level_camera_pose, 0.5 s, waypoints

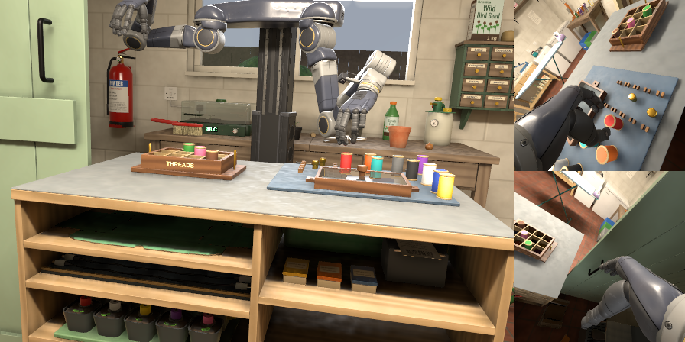R -401 -164 1413, 0 100 0, -36 0 -93, 96, tips 15 -12 123, 21 106 124, 4 106 125, -13 107 122, -28 104 102. L 258 115 1157, 0 100 0, 67 0 74, 39, tips 15 -20 124, 24 -74 126, 6 -74 126, -10 -40 66, -21 -39 59. Base. Camera 1115, 1 18 98, 100 -5 0
R400459603500600500464500407096t500500500i500500500m500500500r500500500l500500500 L564529539500600500567500574039t500500500i500500500m500500500r500500500l500500500 B500500500

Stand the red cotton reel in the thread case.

L564539539500600500566500575040t500501500
